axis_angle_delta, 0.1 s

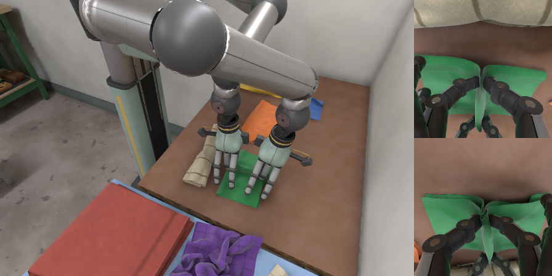R 502 -194 841, -15 -1 -99, 5 -100 0, 1, tips 0 -9 144, 23 78 145, 0 10 146, -23 88 141. L 408 -202 840, 14 1 -99, -5 100 0, 1, tips 0 8 145, 23 -77 145, 0 -10 146, -23 -78 145. Base. Camera 565 -669 1429, -33 63 -70, 89 45 -2

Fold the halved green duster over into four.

right position: 0.0 0.0 0.3; rotation: -0.99 -0.12 0.07 0.2; gripper: 0.0; thumb: 0.0 1.5 -0.7; index: 0.0 -0.1 0.0; middle: 0.0 -2.3 -1.2; ring: 0.0 0.1 -0.1
left position: 0.0 0.0 0.3; gripper: 0.0; thumb: 0.0 -1.4 -0.7; index: 0.0 0.0 0.0; middle: 0.0 2.2 -1.1; ring: 0.0 -0.1 0.0
base: 0.0 0.0 0.0
